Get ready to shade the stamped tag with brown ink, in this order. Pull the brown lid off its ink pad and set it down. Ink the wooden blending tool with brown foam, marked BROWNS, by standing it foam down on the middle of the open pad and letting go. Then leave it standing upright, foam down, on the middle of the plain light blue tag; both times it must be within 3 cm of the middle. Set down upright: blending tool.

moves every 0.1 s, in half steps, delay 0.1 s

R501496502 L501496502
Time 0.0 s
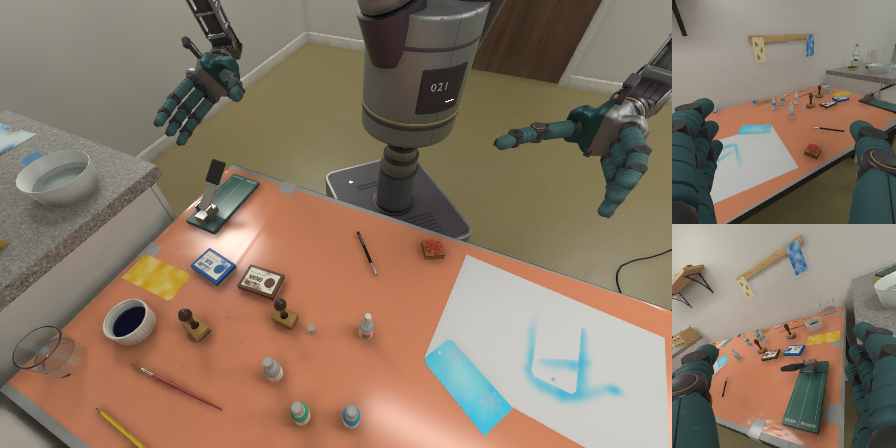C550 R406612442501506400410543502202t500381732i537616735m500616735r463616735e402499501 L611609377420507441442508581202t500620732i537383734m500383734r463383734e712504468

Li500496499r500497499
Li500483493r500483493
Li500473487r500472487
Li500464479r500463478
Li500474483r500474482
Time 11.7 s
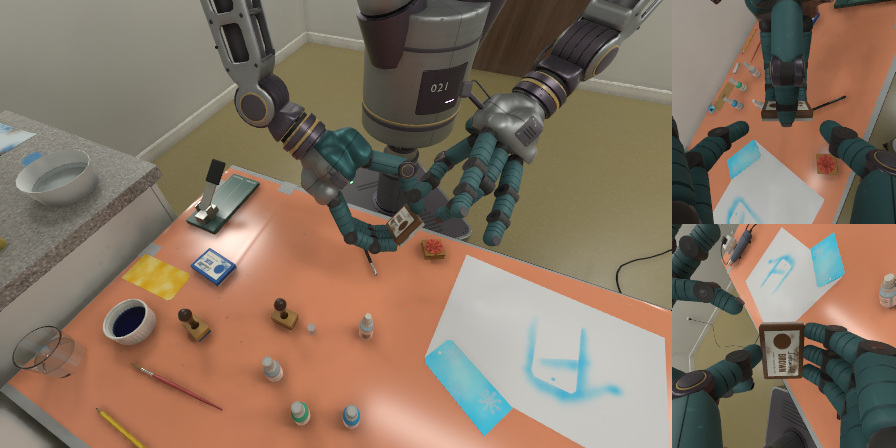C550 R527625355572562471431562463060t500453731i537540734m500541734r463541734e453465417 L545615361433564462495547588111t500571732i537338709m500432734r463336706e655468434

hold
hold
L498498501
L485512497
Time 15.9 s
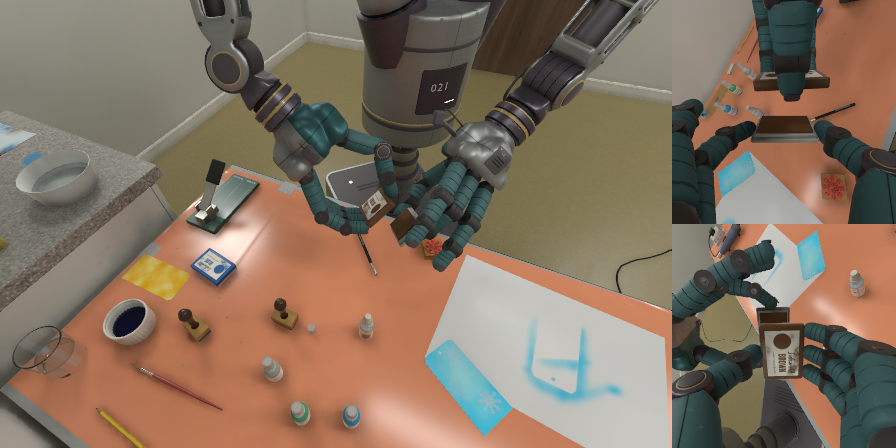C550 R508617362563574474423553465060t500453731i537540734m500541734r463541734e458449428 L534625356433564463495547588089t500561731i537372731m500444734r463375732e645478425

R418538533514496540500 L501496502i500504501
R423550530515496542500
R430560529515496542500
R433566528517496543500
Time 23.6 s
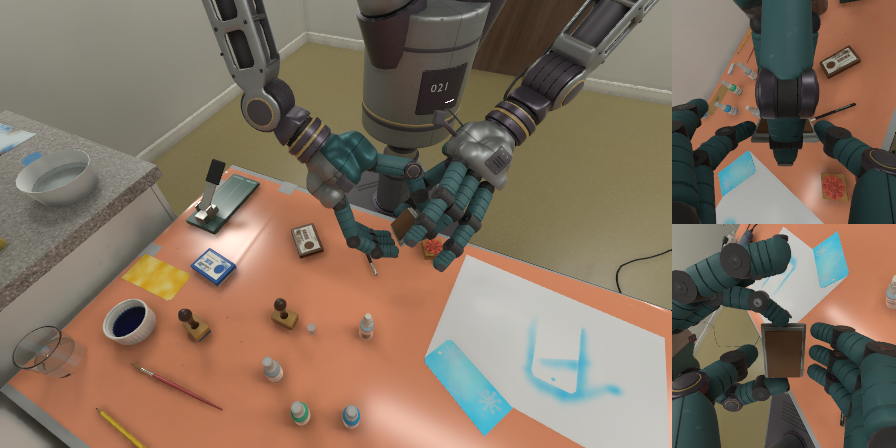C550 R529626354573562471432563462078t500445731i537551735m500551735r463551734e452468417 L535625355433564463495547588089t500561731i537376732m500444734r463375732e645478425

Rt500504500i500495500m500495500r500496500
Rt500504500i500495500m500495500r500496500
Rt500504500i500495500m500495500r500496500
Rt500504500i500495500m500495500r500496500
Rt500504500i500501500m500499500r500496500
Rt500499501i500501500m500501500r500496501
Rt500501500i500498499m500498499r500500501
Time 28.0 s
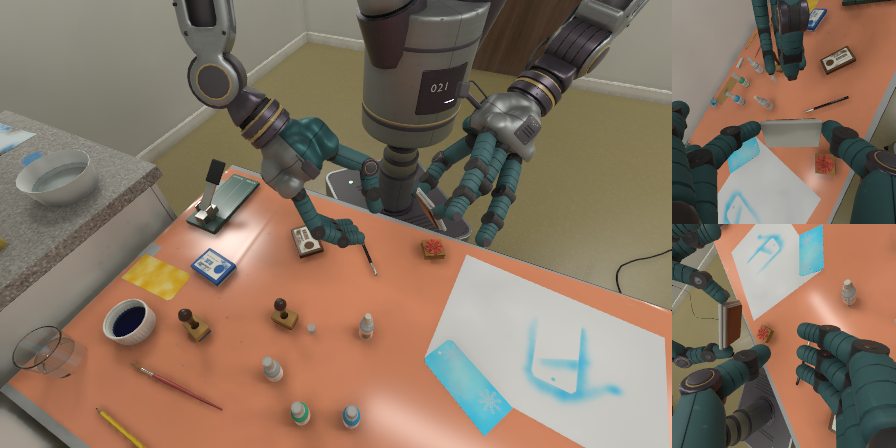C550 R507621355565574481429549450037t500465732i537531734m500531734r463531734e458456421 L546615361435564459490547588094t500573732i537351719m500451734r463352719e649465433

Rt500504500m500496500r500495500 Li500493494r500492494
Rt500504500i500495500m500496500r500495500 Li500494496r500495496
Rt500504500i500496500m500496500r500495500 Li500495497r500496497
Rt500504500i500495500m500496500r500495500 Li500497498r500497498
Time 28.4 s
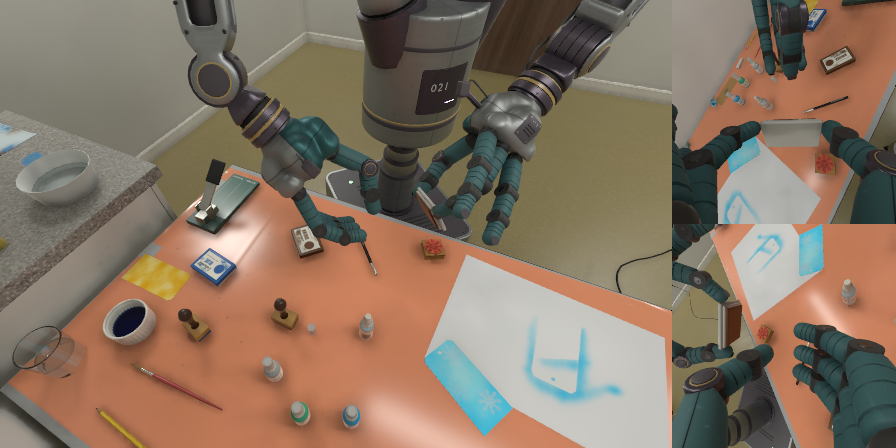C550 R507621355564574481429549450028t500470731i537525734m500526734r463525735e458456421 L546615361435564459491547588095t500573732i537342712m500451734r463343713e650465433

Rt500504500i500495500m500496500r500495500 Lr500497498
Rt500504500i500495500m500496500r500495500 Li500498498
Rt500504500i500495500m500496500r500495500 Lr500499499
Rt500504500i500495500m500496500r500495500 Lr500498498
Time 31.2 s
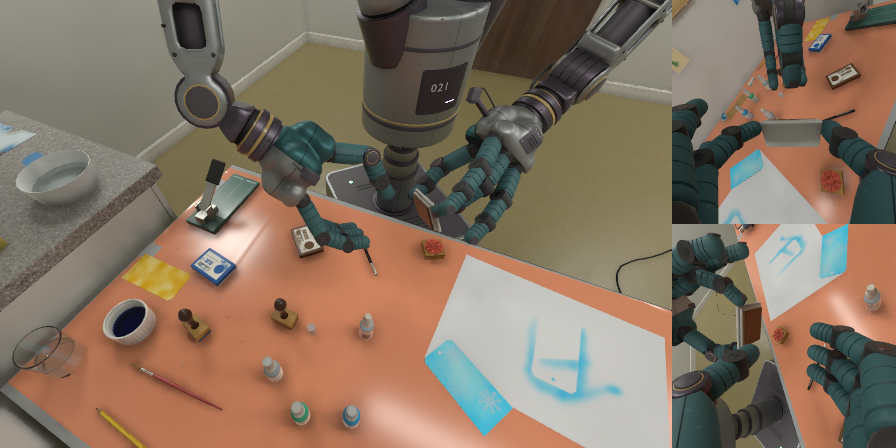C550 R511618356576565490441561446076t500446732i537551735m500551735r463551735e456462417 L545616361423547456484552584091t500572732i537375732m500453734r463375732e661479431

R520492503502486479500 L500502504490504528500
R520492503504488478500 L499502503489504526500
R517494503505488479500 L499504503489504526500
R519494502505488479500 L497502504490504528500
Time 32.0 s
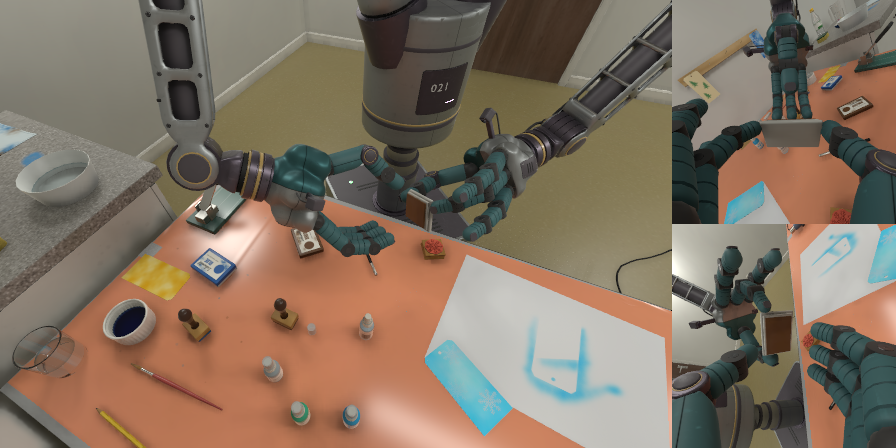C550 R519616357591541509471577443079t500445732i537552735m500552735r463552735e453483407 L543617361410510457470556577091t500572732i537375732m500453734r463375732e675513428

R518502504502494486500 L499502503492502520500
R516502505502496490500 L498500501492502515500
R512500505502498495500 L499500503497500511500
hold
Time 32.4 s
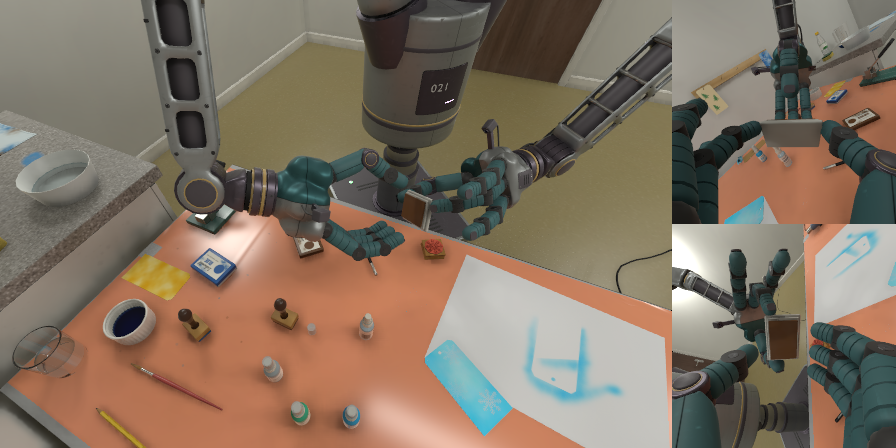C550 R522617357593533515481580444079t500445732i537552735m500552735r463552735e452493403 L542617361409496459464556574091t500572732i537375732m500453734r463375732e675528428

hold
hold
hold
R518502504
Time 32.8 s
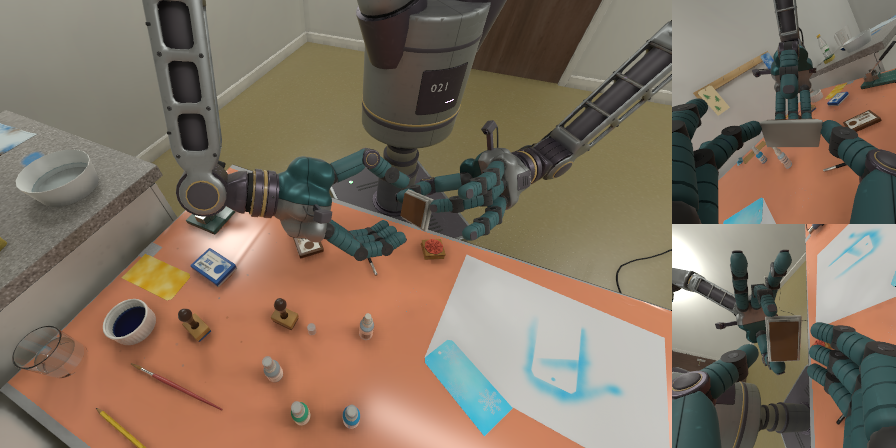C550 R522617357593533515481580444079t500445732i537552735m500552735r463552735e452493403 L542617362409495459463556574091t500572732i537375732m500453734r463375732e675529428

R534508505 L501496502
R549512508497500499500
R548512509
R537508510
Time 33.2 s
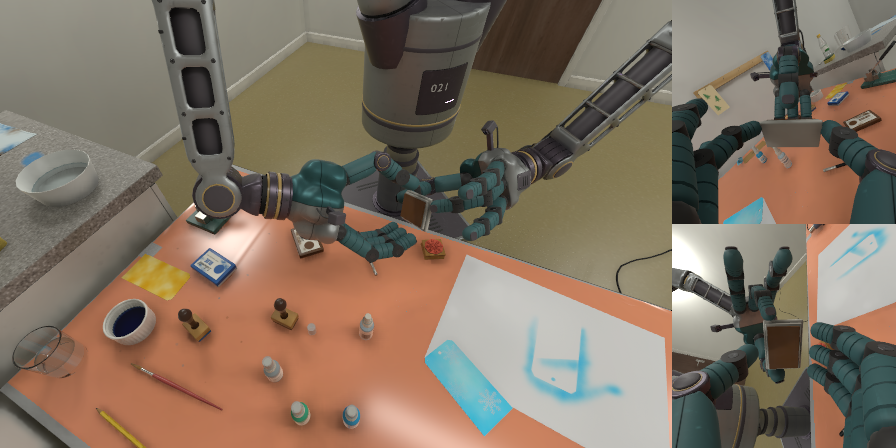C550 R530619358594532515482580443079t500445732i537552735m500552735r463552735e454494401 L542617361409496459463556574091t500572732i537375732m500453734r463375732e675529428

R523504506
R512500505
hold
L501496502
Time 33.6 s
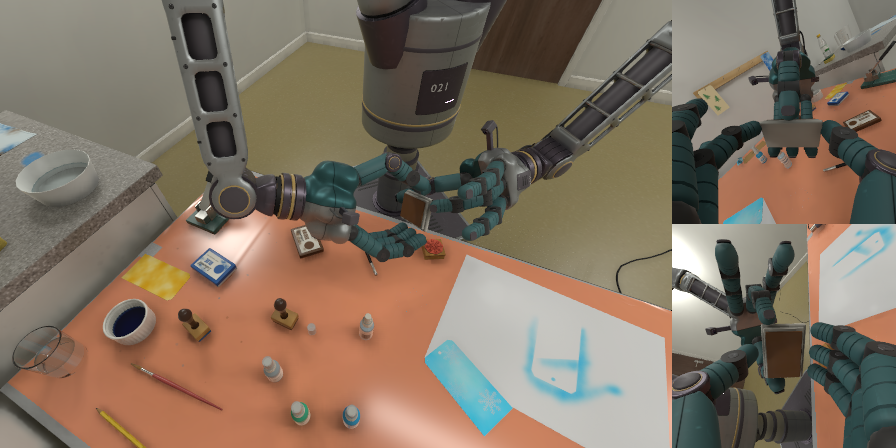C550 R533620359594532514481580443079t500445732i537552735m500552735r463552735e455494401 L542617361409496459463556574091t500572732i537375732m500453734r463375732e675529428

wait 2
Rt500505500i500495500m500494500r500494500
hold
Rt500505500i500495500m500494500r500494500
Rt500505500i500494500m500494500r500494500
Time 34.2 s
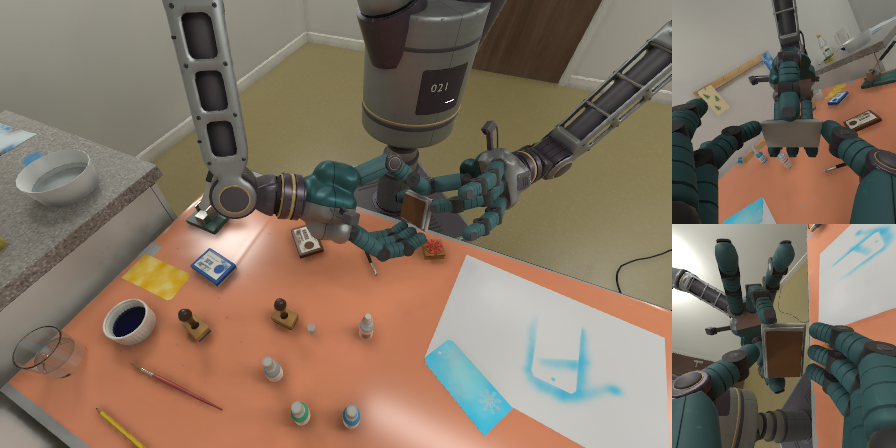C550 R533620359594532514481580443071t500449732i537548735m500548735r463547735e455494401 L542617361409496459463556574091t500572732i537375732m500453734r463375732e675529428

Rt500505500i500494500m500494500r500494500
Rt500505500i500494500m500494500r500494500
Rt500501500i500499500m500499500r500499500
Rt500505499i500498499m500497499r500497499
Rt500510497i500495498m500495498r500495498
Rt500513497i500493498m500493498r500493498
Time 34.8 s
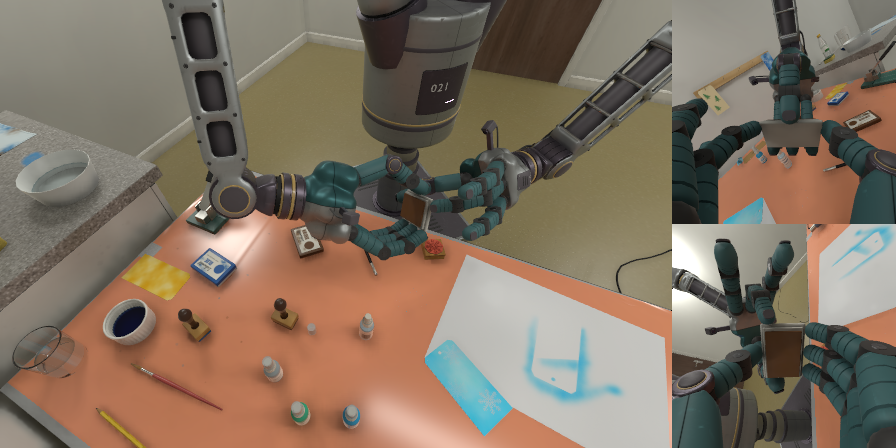C550 R533621359593533514481580443061t500453732i537543734m500543734r463542734e455494401 L542617361409496459463556574091t500572732i537375732m500453734r463375732e675529428

hold
Rt500513497r500493498
Rm500493498
hold
Ri500493499
Lt500491500m500514497
Lt500497500m500505499
Lt500501500m500499500
Lt500501500m500499500
Lt500502500m500498500
Lt500502500m500498500
Lt500506500i500493497m500493500r500493497
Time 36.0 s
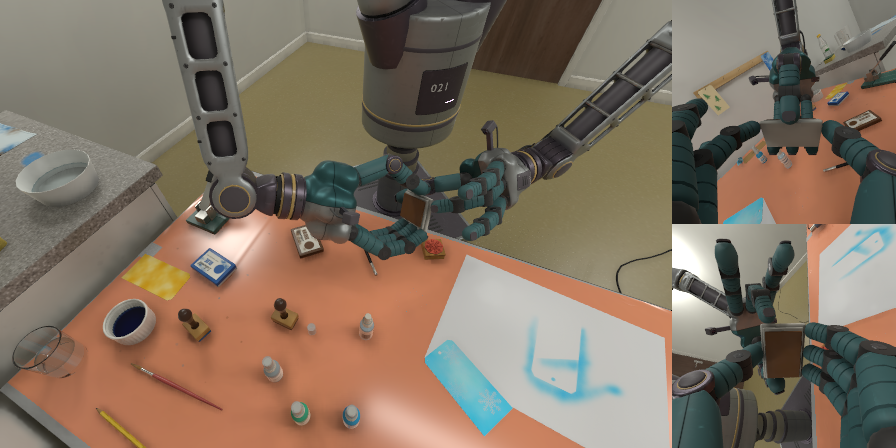C550 R533620359594532514481580443061t500453732i537543735m500542734r463542734e455494401 L542617361409496459463556574096t500574732i537375732m500450735r463375732e675529428

Lt500512500i500479489m500482500r500479488
Lt500515500i500478487m500475500r500474485
Lt500510500i500479486r500475484
Lt500503500i500481486r500483488
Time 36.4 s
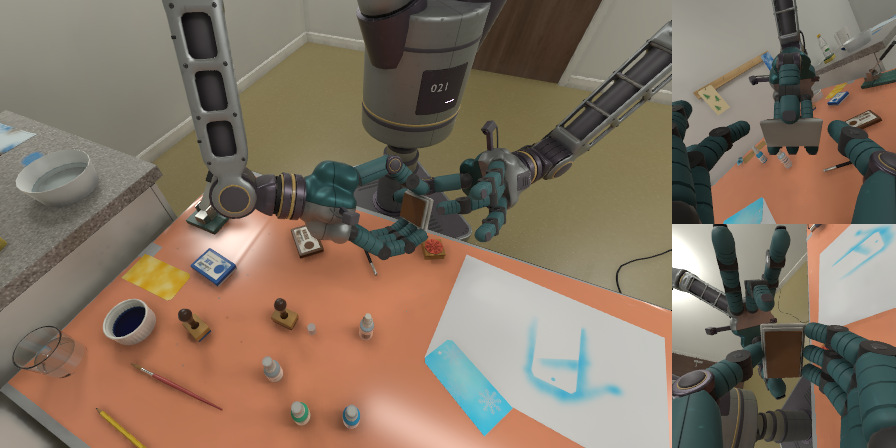C550 R533620359594532514481580443061t500453732i537543735m500542734r463542734e455494401 L542617361409496459463556574134t500588732i537352719m500427735r463348717e675529428

Lt500498500r500489491
Lt500496500i500490493r500493494
Lt500495500i500495496
Lt500495500r500498498
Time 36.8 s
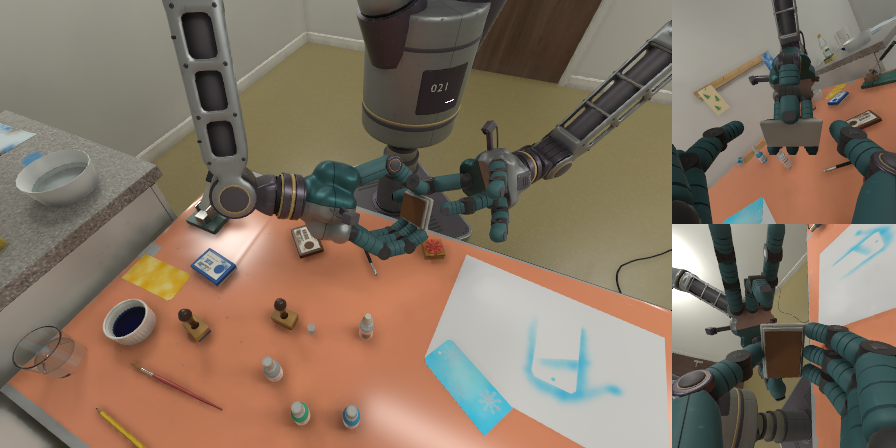C550 R533620359593532514481580443061t500453732i537543735m500542734r463542734e455494401 L542617361409496459463556574134t500586732i537337708m500424735r463337708e675529428

Lt500495500
R489492501 L507496505t500495500
R470484498 L519498511
R442478492498498505500 L537498519
R419474487494494514500 L551498525
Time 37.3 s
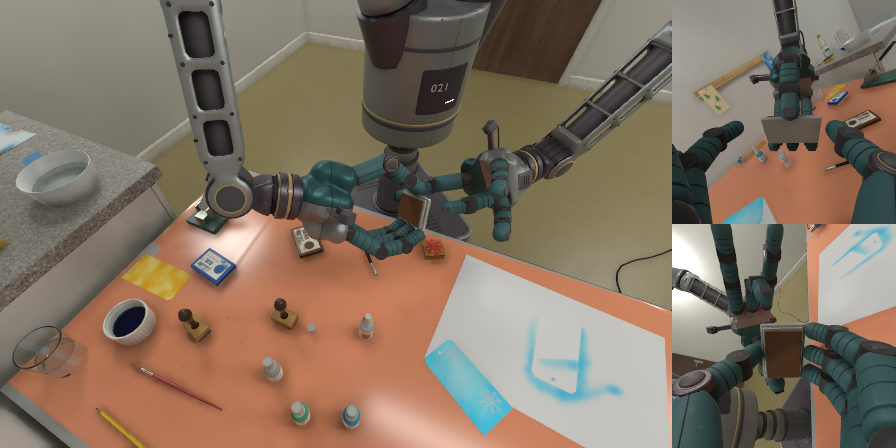C550 R529619358593533514481580443061t500453732i537543735m500542734r463542734e454493402 L544617362409496459463556574128t500580732i537336707m500424735r463336707e678528429

R410478486490490523500 L562498529498496501500
R410484486486488530500 L566498532498486501500
R414494486486488534500 L567496531500478500500
R416498485484488535500 L566492527501474502500
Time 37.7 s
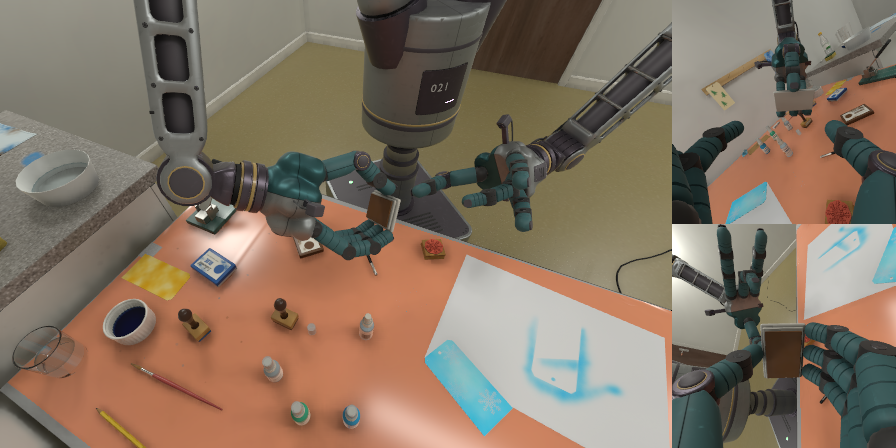C550 R511617355586549517472571436061t500453732i537543735m500542734r463542734e455483405 L557618368412496453459556572128t500580732i537336707m500424735r463336707e688527437

R415506487485486537500 L563490522499474503500
R417512487485486537500 L561488518498474501500e544514542
R417516487485486537500 L563486513498474501500e542510542
R419518487485486537500 L562484511501474502500e539506541
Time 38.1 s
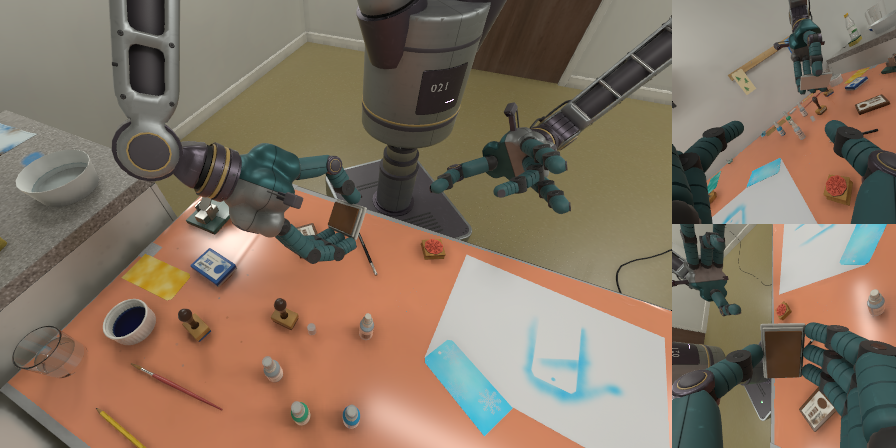C550 R493620351570569517462556426061t500453732i537543735m500542734r463542734e459475407 L570616371423496437446557562128t500580732i537336707m500424735r463336707e699529447

R419520487485486537500 L563484508501472502500
R422526488485486537500 L562482507498472501500
R423532490485486537500 L561482505498472501500
R425536489483486538500 L560480503499472503500
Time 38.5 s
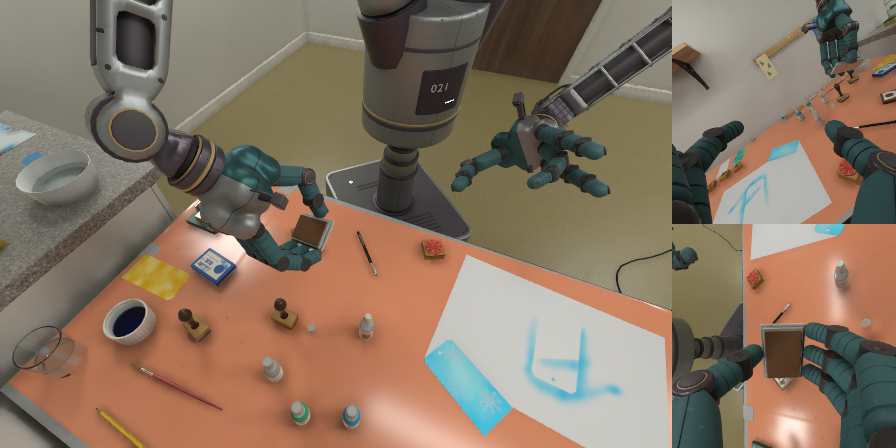C550 R476626348550585515458539418061t500453732i537543735m500542734r463542734e463470407 L583614372437496423435557551128t500580732i537336707m500424735r463336707e706530455

R427540490483488538500 L561478500499472503500
R430544491483488538500 L561478500498472501500
R436550493484486540500 L557478498498476501500
R440558493484486540500 L551480499498478501500
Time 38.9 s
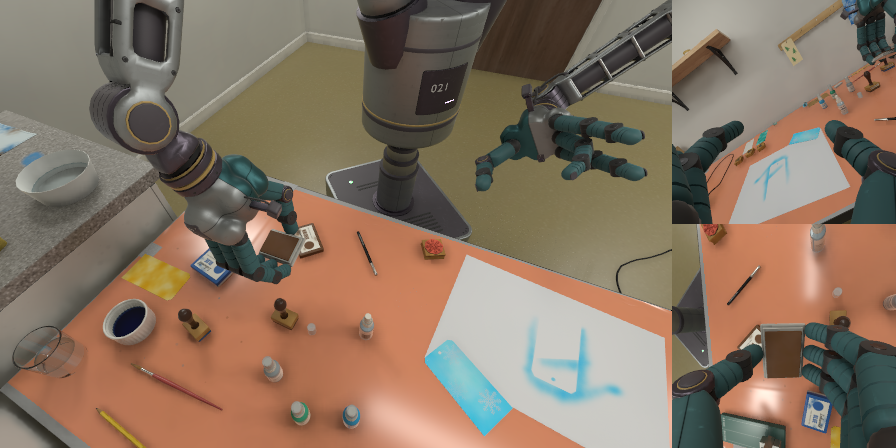C550 R460635345528596508459520411061t500453732i537543735m500542734r463542734e467468406 L596610372453496412426556537128t500580732i537336707m500424735r463336707e711531462

R452568493485486537500 L544482498498484501500
R462580497484488535500 L531486500
R475584499488490529500 L520490499498496501500
R492582502492494520500 L509494500
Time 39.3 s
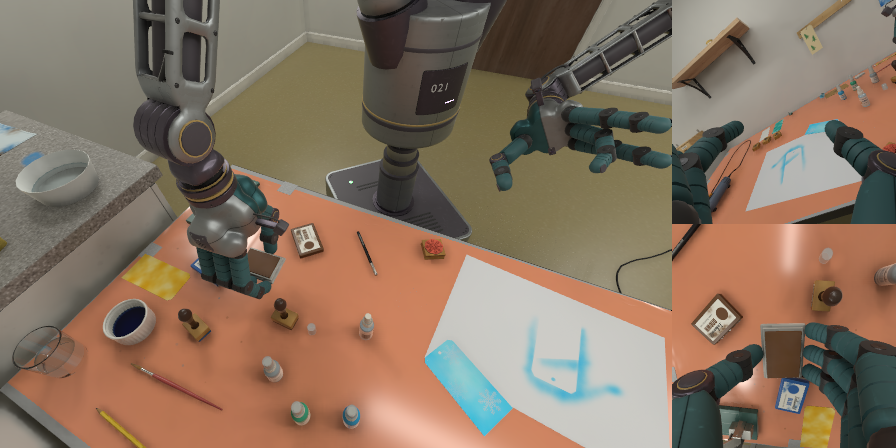C550 R450650343506600500464502407061t500453732i537543735m500542734r463542734e473473400 L604607371461496408423556530128t500580732i537336707m500424735r463336707e712530465

R498564501
R504540503
R502516504
hold
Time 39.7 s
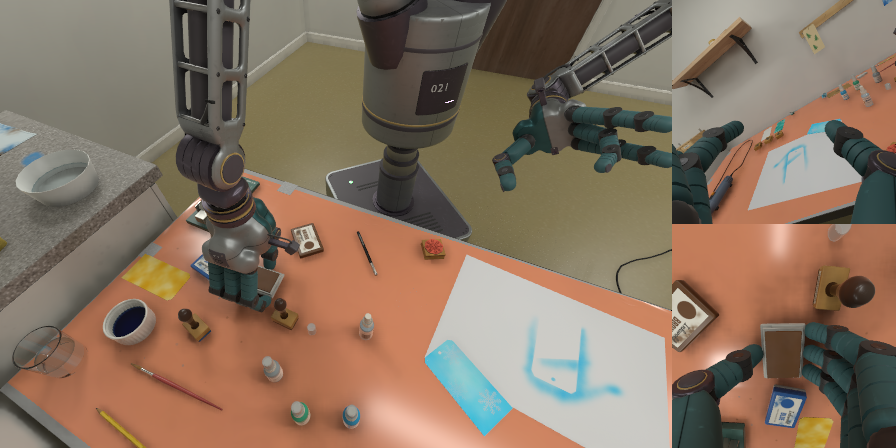C550 R449662343500600499465499406061t500453732i537543735m500542734r463542734e475479396 L604607370462496408423556530128t500580732i537336707m500424735r463336707e713530465

R502498504
hold
hold
hold
hold
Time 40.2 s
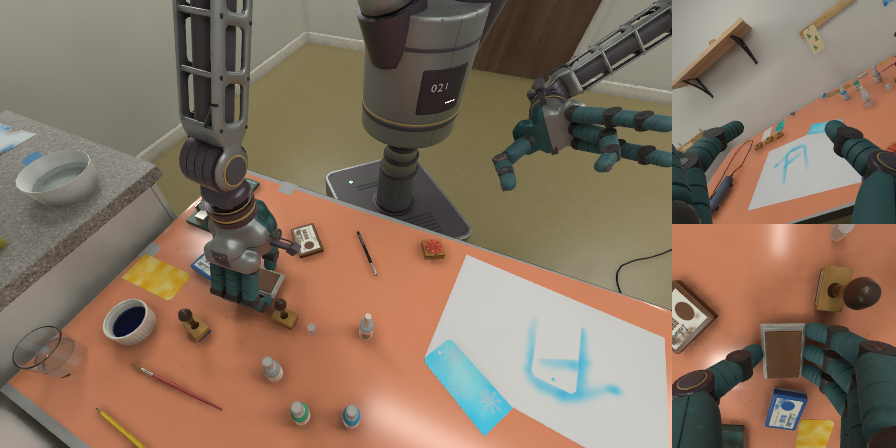C550 R449663343500600498466498406061t500453732i537543735m500542734r463542734e475479396 L604607370462496408423556529128t500580732i537336707m500424735r463336707e713530465

L499498503
hold
hold
L501496502
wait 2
Rt500506499i500496499m500497500r500497500
Rt500499500i500499500m500499500r500499500
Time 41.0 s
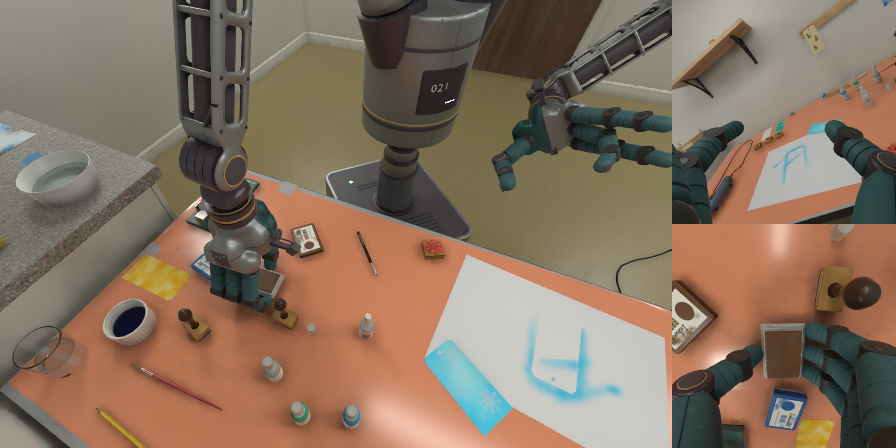C550 R449663343500600498466498406061t500453732i537543735m500542734r463542734e475479396 L604607370462496408423556529128t500580732i537336707m500424735r463336707e712531465

Ri500501500m500501500r500501500
Rt500498500i500502500m500502500r500501500
Rt500498500i500503500m500502500r500502500
Rt500497500i500503500m500503500r500503500
Rt500494501i500505500m500505500r500506500
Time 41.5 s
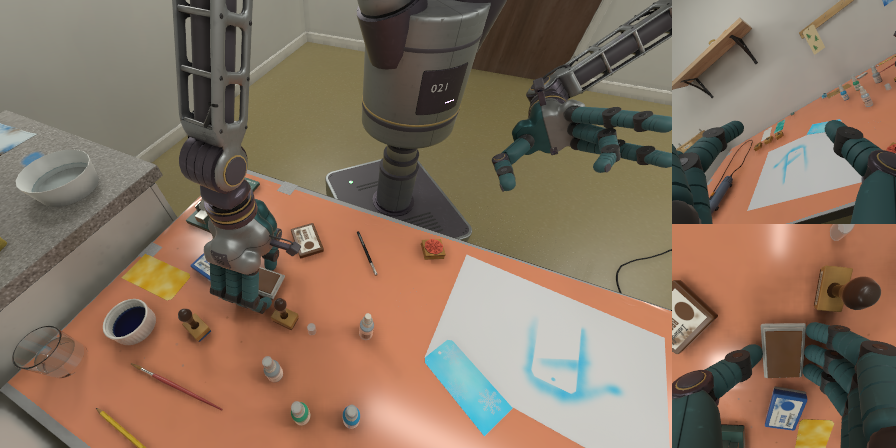C550 R449663343500600498466498406065t500452731i537546735m500545735r463545735e475479396 L604607370462496408423556529128t500580732i537336707m500424735r463336707e712531465

Rt500493501r500505500
Rt500493501i500502500r500503500
Rt500494500
hold
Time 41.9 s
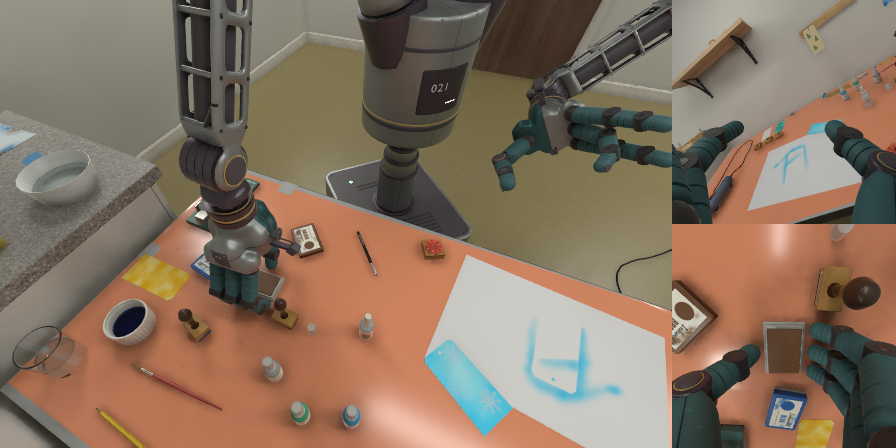C550 R449663343500600498466498406074t500447732i537550735m500550735r463550735e475479396 L604607370462496408423556529128t500580732i537336707m500424735r463336707e712531465

hold
hold
R502476504
R502452504496504497500t500499501
R503440501490514494500t500502501
